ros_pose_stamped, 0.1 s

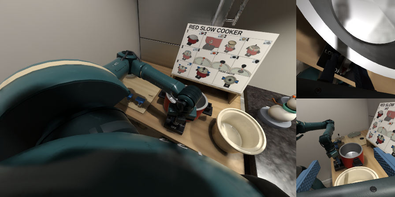R 521 -168 341, -17 97 -18, 99 17 0, 110. L 349 159 55, 10 8 -99, 60 -80 0, 32. Base. Head 50 49. Camera 79 60 504, 42 51 -75, 77 -64 0
right_pose: {position: {x: 0.5210, y: -0.1679, z: 0.3412}, orientation: {x: -0.493, y: -0.587, z: -0.413, w: 0.492}}
right_gripper: {position: 0.1100}
left_pose: {position: {x: 0.3494, y: 0.1592, z: 0.0546}, orientation: {x: -0.946, y: -0.318, z: -0.062, w: 0.021}}
left_gripper: {position: 0.0320}
base: {forward: 0.0000, left: 0.0000, turn_left: 0.000}
head: {pan: 0.876, tilt: 0.848}

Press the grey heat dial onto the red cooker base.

right_pose: {position: {x: 0.5209, y: -0.1678, z: 0.3411}, orientation: {x: -0.493, y: -0.587, z: -0.413, w: 0.492}}
left_pose: {position: {x: 0.3495, y: 0.1600, z: 0.0485}, orientation: {x: -0.946, y: -0.318, z: -0.063, w: 0.021}}
left_gripper: {position: 0.0203}
base: {forward: 0.0000, left: -0.0001, turn_left: 0.000}
